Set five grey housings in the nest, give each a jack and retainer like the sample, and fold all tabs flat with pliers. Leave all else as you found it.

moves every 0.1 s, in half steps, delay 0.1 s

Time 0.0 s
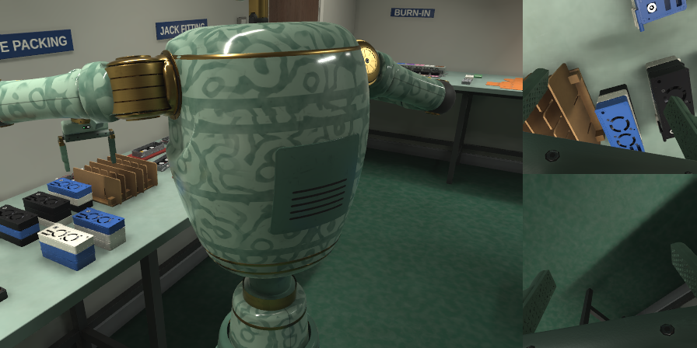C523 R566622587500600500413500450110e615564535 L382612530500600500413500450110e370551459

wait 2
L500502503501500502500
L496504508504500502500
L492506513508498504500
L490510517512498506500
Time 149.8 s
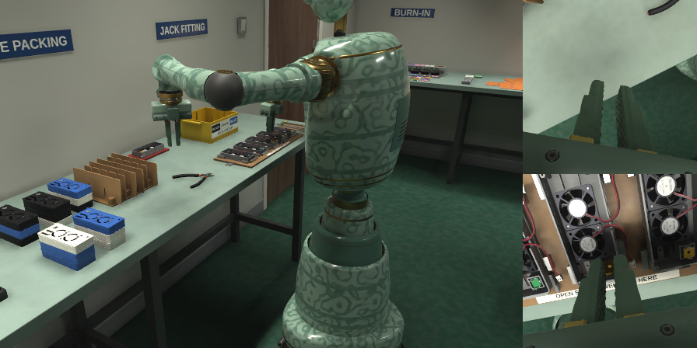C523 R507638687496600503549500587010e564568736 L434607561500600500596500529014e477553502

R468520397495500494500
R474518425
R485514456497500500500
R495508479
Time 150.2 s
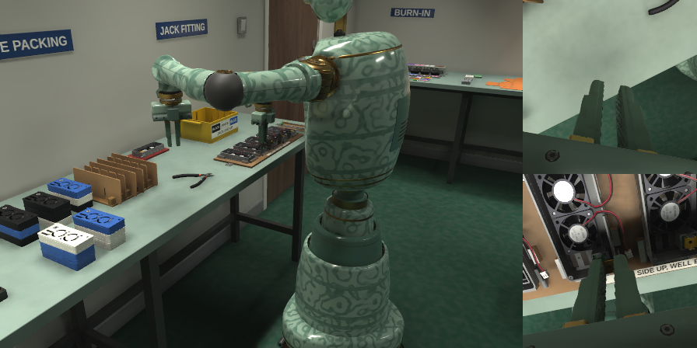C523 R501642667500600501549500587010e545574725 L434607561500600500596500529014e477553502

hold
hold
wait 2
R501502502
R503506500502498499500
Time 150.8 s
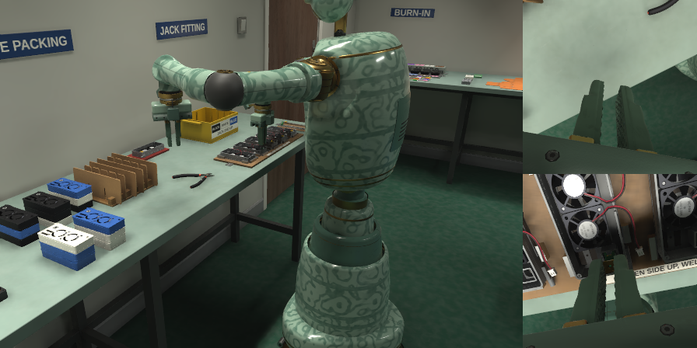C523 R500642666499600500549501587010e544575723 L434607561500600500596500529014e477553502

R503510500
R502510499
R502508499
R500504500
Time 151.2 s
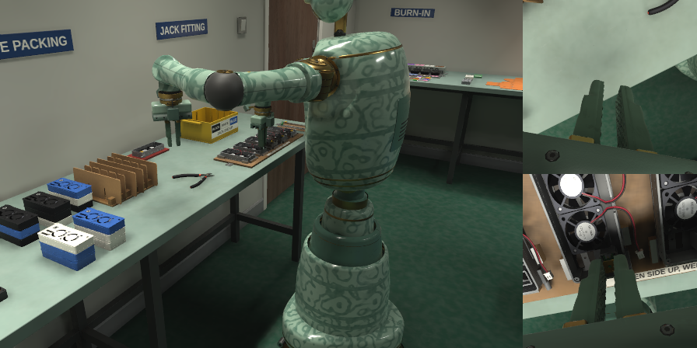C523 R501644666500600500549500587010e543576723 L434607561500600500596500529014e477553502

R498502501
R498502501
R500502500
R502502499
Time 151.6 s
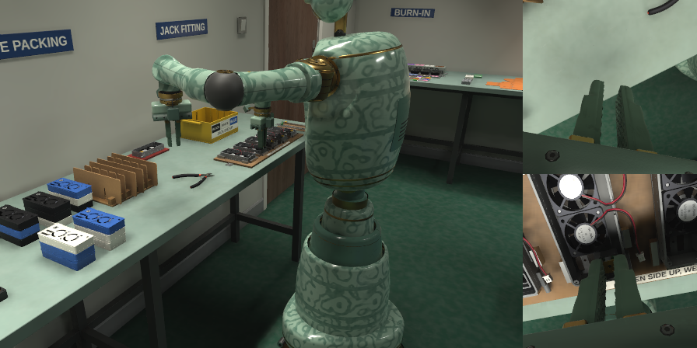C523 R500645666500600500549500587010e543576723 L434607561500600500596500529014e477553502

hold
hold
hold
hold
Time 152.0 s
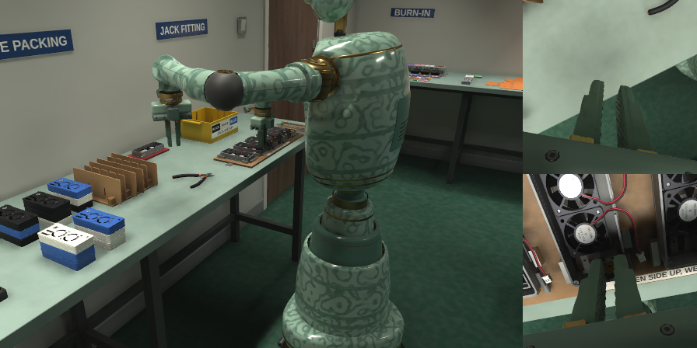C523 R501645666500600500549500587010e543577723 L434607561500600500596500529014e477553502

hold
R500498500
R500498500500500500510
R500498500500500500506
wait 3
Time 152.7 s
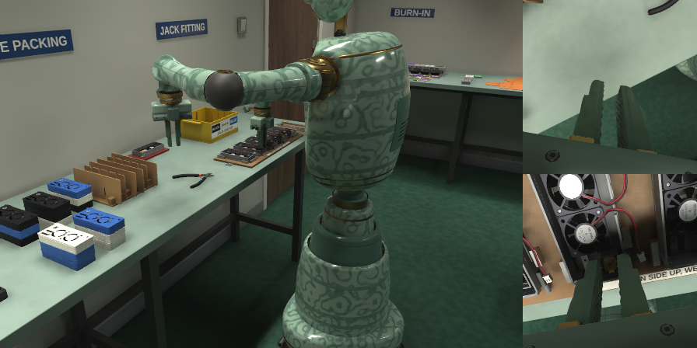C523 R500645666500600500549500587016e543577723 L434607561500600500596500529014e477553502

hold
R503496500
R501492502
R503486508500496500500
R506480518500492500500
R512476546500480500500
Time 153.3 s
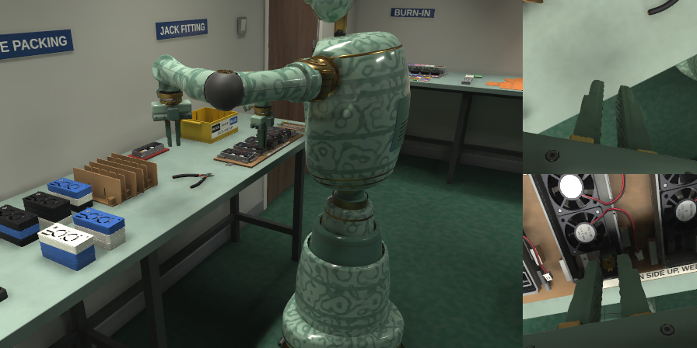C523 R501644666500600500548500588016e544575723 L434607561500600500596500529014e477553502

R519474573500466500500
R525476594500456500500
R527478604500452500500
R527484607500452500500
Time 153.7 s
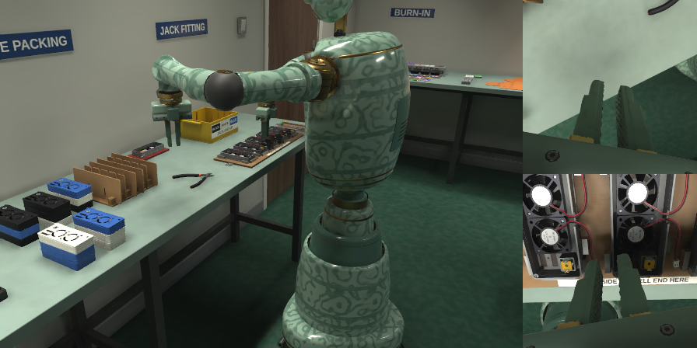C523 R504639681500600500526500597016e554568732 L434607561500600500596500529014e477553502

R527490610502450499500
R528494611502448499500
R528496611500448500500
R527496610500450500500
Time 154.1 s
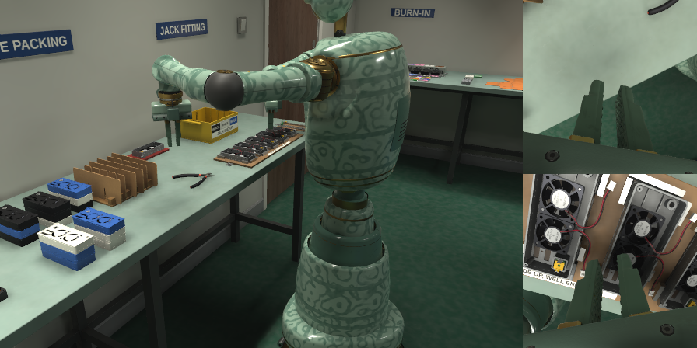C523 R510636705500600500489500599016e572562739 L434607561500600500596500529014e477553502

R528498611502448499500
R527498610503448500500
R528500611503448500503
R527502610502450499500
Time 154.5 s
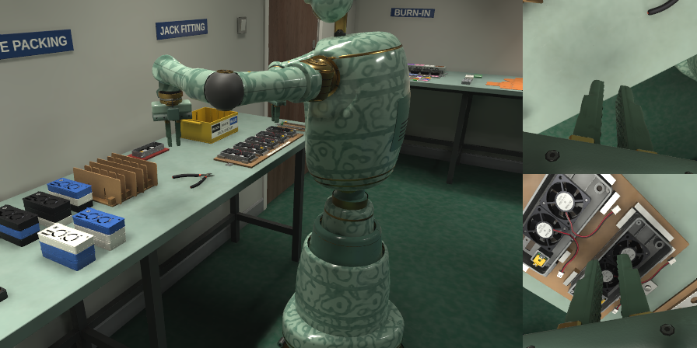C523 R516636729500600500453500588016e585559741 L434607561500600500596500529014e477553502

R527508610502450499500
R525514608501450502500
R524518599501452502500
R519516576502464499500
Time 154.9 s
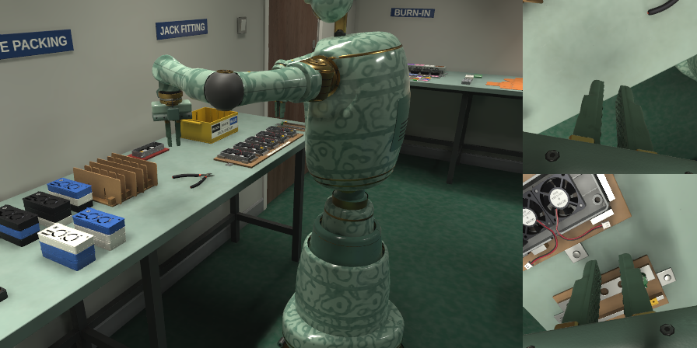C523 R522638753500600500424500565019e590559741 L434607561500600500596500529014e477553502

R511510552502476499500
R505504524503488500500
hold
hold
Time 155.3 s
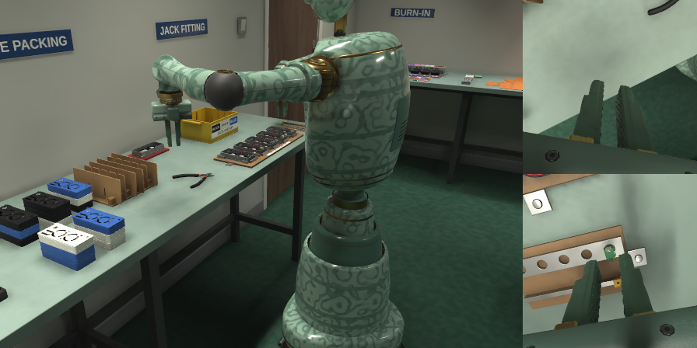C523 R525640765500600500413500549019e590560741 L434607561500600500596500529014e477553502

R500500500500500500500
hold
hold
R502504499e496496501
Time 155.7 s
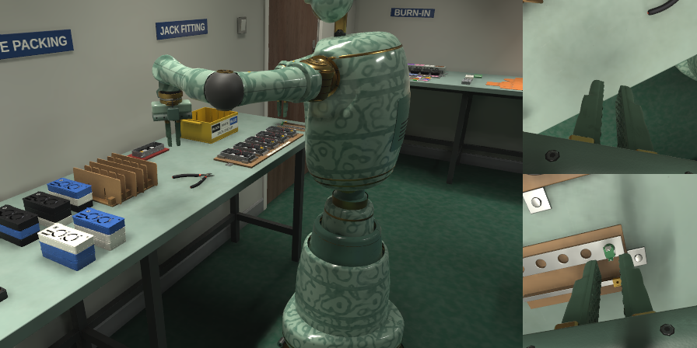C523 R525641765500600500413500549019e590560741 L434607561500600500596500529014e477553502

R500512500499498498500
R500520500
R500526500
R500520500
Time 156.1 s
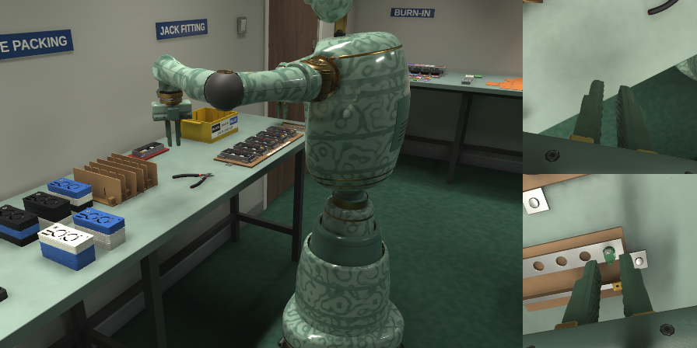C523 R525643765501600500412501548019e588560741 L434607561500600500596500529014e477553502

R502512499
hold
hold
R500500500500500500481
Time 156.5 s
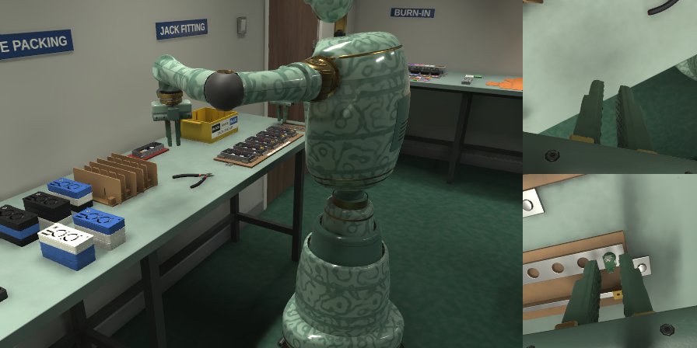C523 R525646765501600500412501548019e587562741 L434607561500600500596500529014e477553502

hold
hold
hold
hold
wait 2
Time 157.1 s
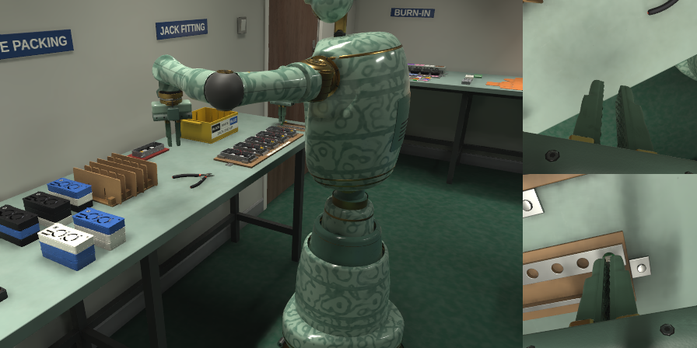C523 R525646765501600500412501548003e587562741 L434607561500600500596500529014e477553502

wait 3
R502492499
R500486497
R498476491498504501500
R496468481498508501500
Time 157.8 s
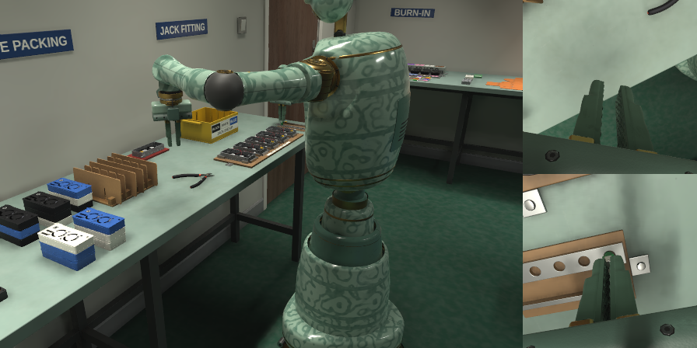C523 R525645765500600500412500548003e588561741 L434607561500600500596500529014e477553502

R490466453498518501500
R480468423496526501500
R475470402494534502500
R471474394495540504500
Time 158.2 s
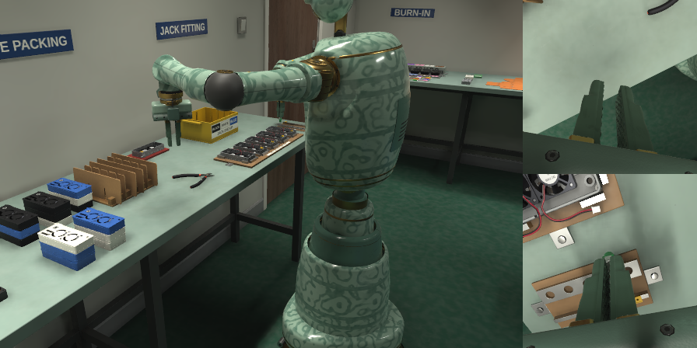C523 R522638752499600498421500561003e590559741 L434607561500600500596500529014e477553502

R471482390495542504500
R470488385495542504500
R470492385495542504500e466500498
R468496387496542505500e458500497
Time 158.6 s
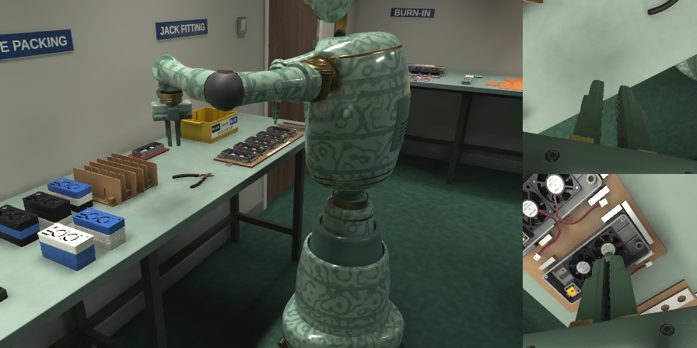C523 R515634728495600497444500583003e588559741 L434607561500600500596500529014e477553502

R471498390496540505500
R471500390496540505500
R469498391496542505500
R469498388499544506500
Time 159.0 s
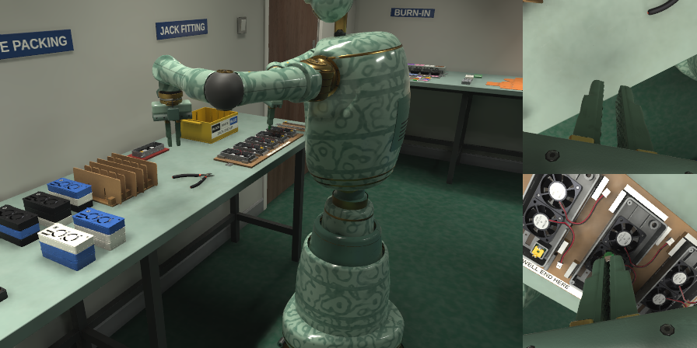C523 R508634705491600497471500596003e577560740 L434607561500600500596500529014e477553502

R469498391499542506500
R470498393499542506500
R470502393499542506500
R471506390499542506500
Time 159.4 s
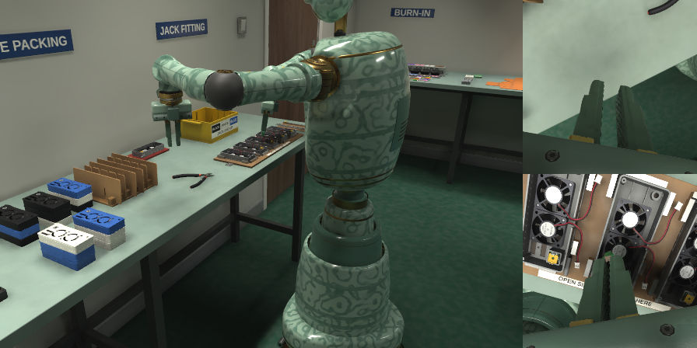C523 R501633681486599501503500600003e559564735 L434607561500600500596500529014e477553502

R471512394501540504500
R471516394502540506500
R471520397502540506500
R475522409502536506500e429522418
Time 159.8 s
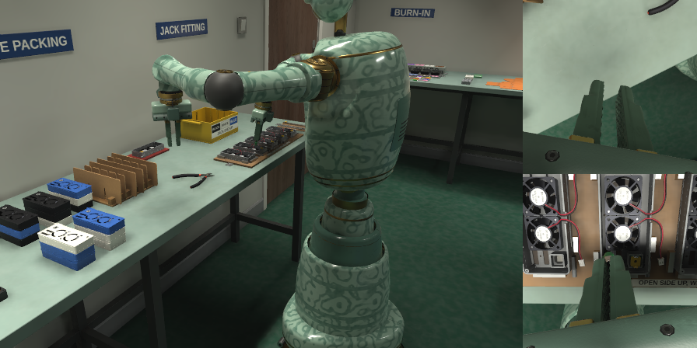C523 R494636658484598506532499595003e539571720 L434607561500600500596500529014e477553502

R481520434501526504500e450508440
R490514463500514503500e471494464
R495506484498506501500
hold
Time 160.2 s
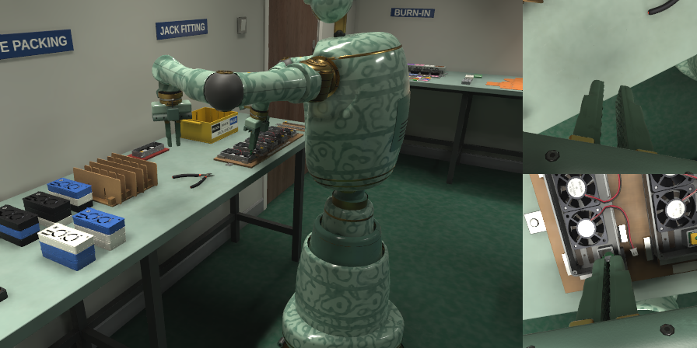C523 R491640645483598510548499588003e527573707 L434607561500600500596500529014e477553502

hold
hold
R500504500504502499500
R497508500506504498500
R497510500
